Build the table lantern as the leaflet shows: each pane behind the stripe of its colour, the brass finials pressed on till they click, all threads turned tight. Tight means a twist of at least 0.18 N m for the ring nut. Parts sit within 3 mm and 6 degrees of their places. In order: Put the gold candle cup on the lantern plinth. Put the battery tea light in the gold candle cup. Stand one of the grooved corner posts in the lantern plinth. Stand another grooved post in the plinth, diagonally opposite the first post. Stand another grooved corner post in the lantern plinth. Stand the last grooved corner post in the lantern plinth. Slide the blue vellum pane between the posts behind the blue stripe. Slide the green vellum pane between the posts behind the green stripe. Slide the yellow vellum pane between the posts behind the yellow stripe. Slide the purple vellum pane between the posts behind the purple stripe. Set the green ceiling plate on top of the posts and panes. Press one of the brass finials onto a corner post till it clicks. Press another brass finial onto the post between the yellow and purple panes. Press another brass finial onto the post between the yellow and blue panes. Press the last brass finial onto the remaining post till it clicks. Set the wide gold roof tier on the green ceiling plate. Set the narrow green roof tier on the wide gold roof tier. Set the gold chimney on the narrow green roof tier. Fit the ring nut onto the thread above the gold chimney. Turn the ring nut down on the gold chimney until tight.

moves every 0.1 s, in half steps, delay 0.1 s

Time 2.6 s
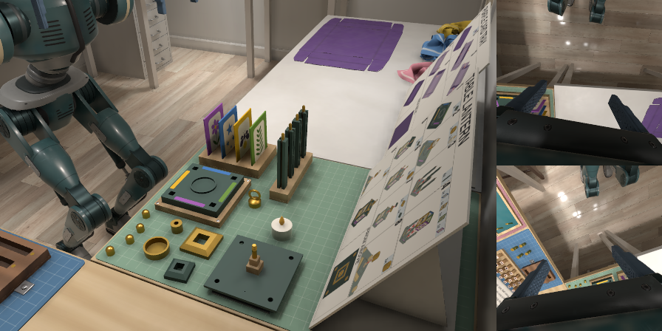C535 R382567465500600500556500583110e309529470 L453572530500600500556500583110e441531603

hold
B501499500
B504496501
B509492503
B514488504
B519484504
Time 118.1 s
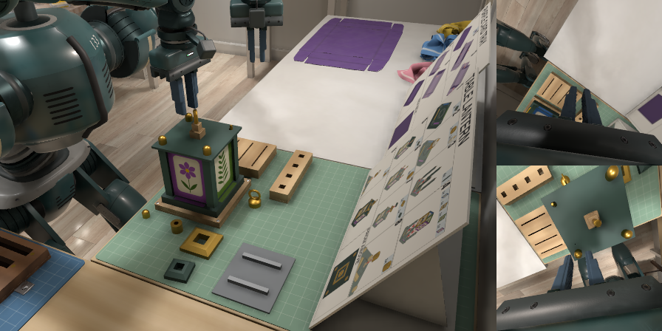C535 R465596439500600501438500421022e418524385 L501593488501600500600499501011e476555557

R451478440516582512500
R451492440518588511500
R451498440521590507500e419508420
R452502438522590503500e420536393
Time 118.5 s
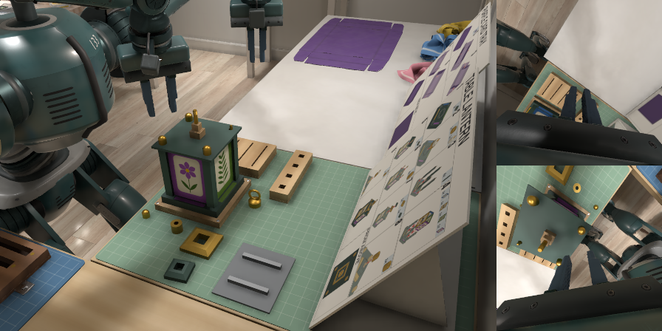C535 R455592426497599516404501473028e403520373 L501593488500600500600500501011e476555557

R454516437520588501500e414548400
R459538440519584499500e412552416
R473574460513558497500e450544444
R486604480506530500500
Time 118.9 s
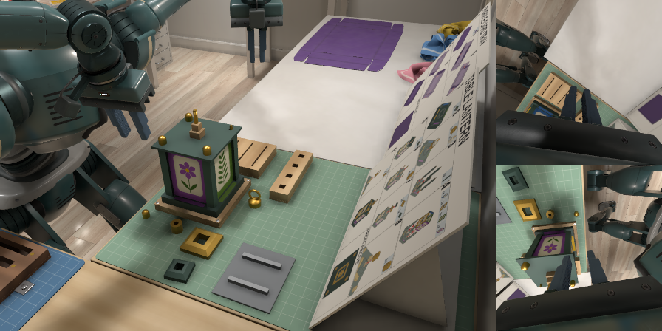C535 R446598413512595529406501535028e384529352 L501593488501600500600499501011e475555557

R495620495
R498618500500502500500
R500596500
R500568500
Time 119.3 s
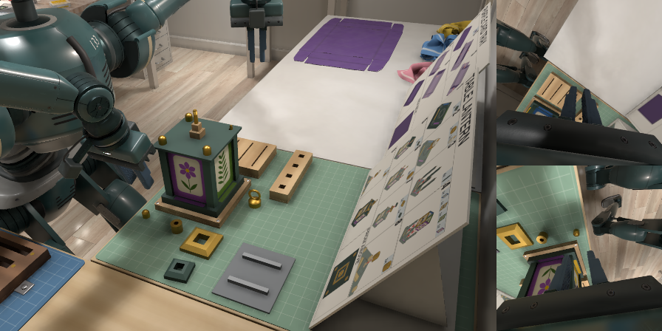C535 R445623412514594530409500543028e390534349 L501593488501600500600499501011e476555557

R498534500
R498510500
hold
hold
hold
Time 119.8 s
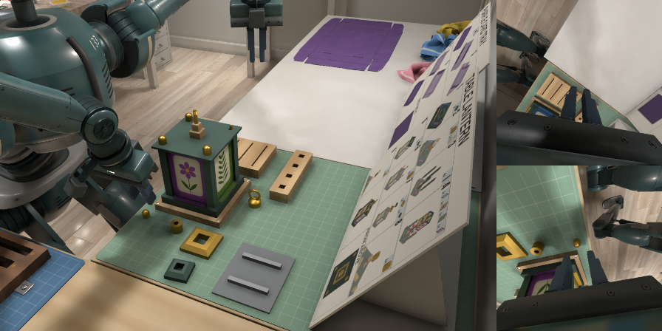C535 R445630412514594529409501542028e396534350 L501593488501600500600499501011e476555557

hold
R500522500
R500542500
R500544500
R500534500
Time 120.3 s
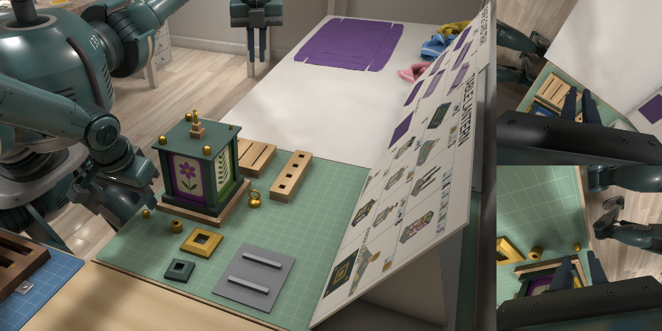C535 R445634412514595529409501542028e400534352 L501593488501600500600499501011e476555557

R500520500
hold
hold
R500498500500500500478
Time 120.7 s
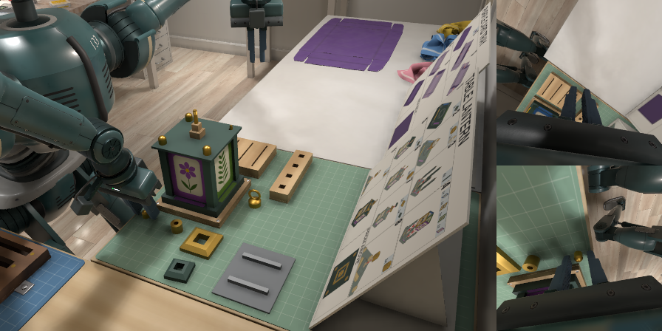C535 R445639412514595529409501542028e404535354 L501593488501600500600499501011e476555557

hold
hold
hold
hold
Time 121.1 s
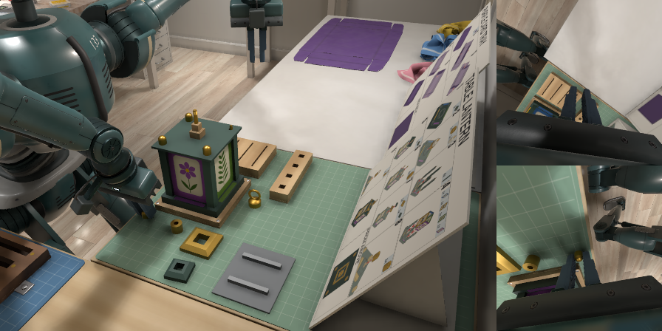C535 R445639412514595529409501542014e403535353 L501593488501600500600499501011e476555557

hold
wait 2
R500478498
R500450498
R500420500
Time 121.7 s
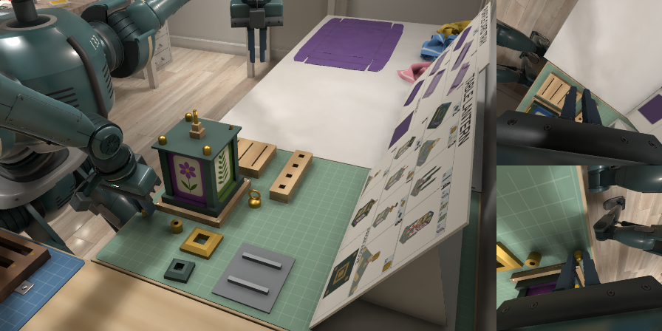C535 R445636412514595529409501543014e402535353 L501593488500600500600499501011e475555557

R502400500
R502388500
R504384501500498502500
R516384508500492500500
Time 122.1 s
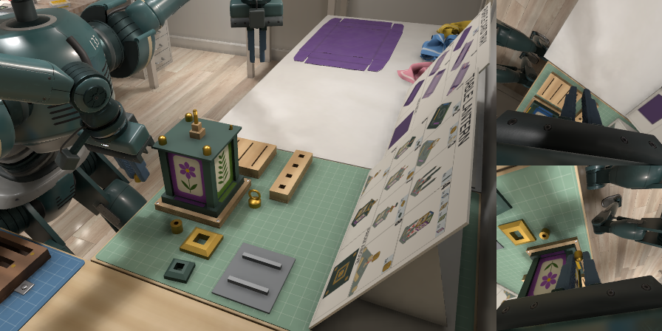C535 R445613412514595529409501542014e388533349 L501593488501600500600499501011e476555557

R533394517500486500500
R556412524500474502500
R576430534500464500500
R593452542500458500500
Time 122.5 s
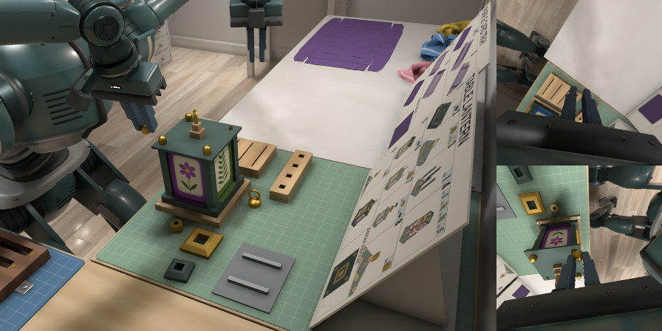C535 R454591416509595531404500528014e388530352 L501593488501600500600499501011e476555557

R602470546500454500500
R604486547502452500500
R600498544502452499500
R586522536500460498500
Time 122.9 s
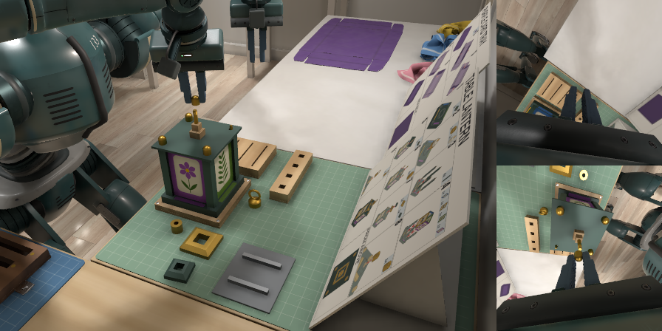C535 R475585426497594533400499493014e412532363 L501593488501600500600499501011e476555557

R567546529500470498500
R537550516500484498500
R513544505
R500524500
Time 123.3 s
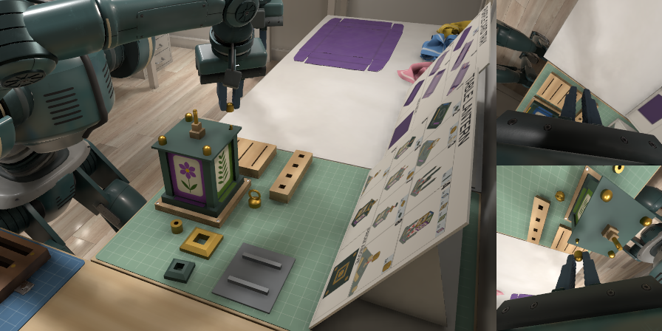C535 R487593431491594532403500474014e428540373 L501593488501600500600499501011e476555557

hold
R500502498
hold
hold
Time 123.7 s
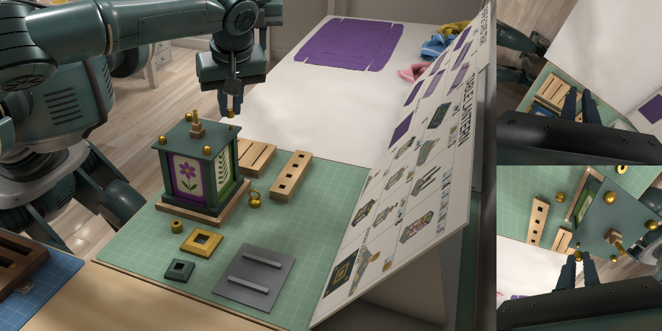C535 R487595431492594532403500474014e429541372 L501593488501600500600499501011e476555557

hold
R500512502
R498522501
R498526500
R500522500
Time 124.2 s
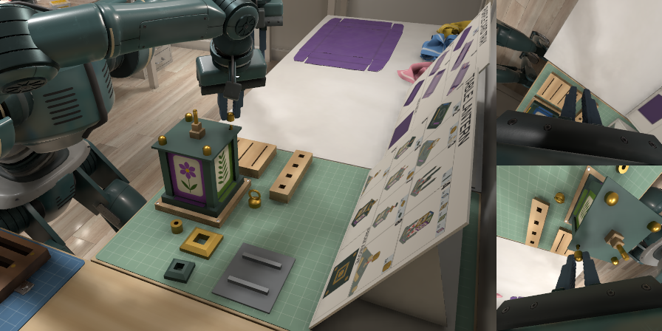C535 R487597431492594532403500474014e429542372 L501593488501600500600499501011e475555557

R500522500
R500522500
R500520500
R500526500
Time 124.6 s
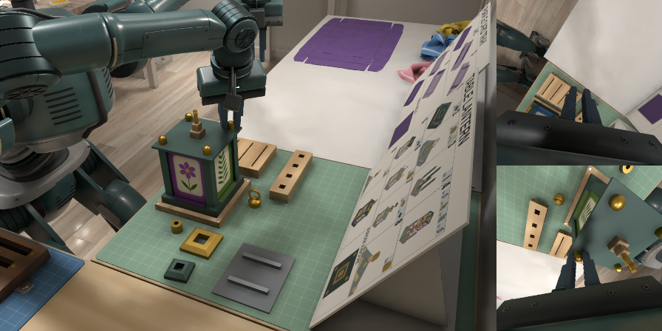C535 R487602431492594532403501474014e430544371 L501593488501600500600499501011e476555557

R500528498
hold
hold
R500512500
